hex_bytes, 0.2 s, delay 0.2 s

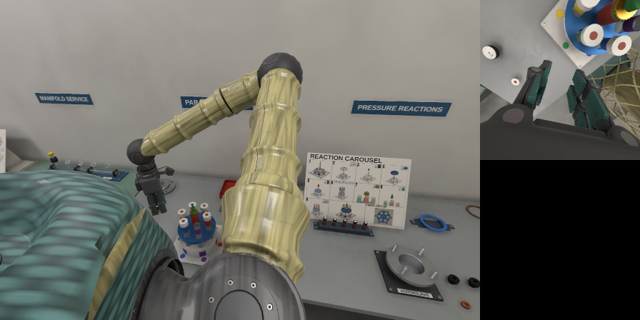R -328 582 617, 1 100 -1, 32 -1 -95, 39. Base. Camera 789, -2 54 84, 100 4 0

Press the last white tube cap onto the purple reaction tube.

6AA6B294080080080092D800800800
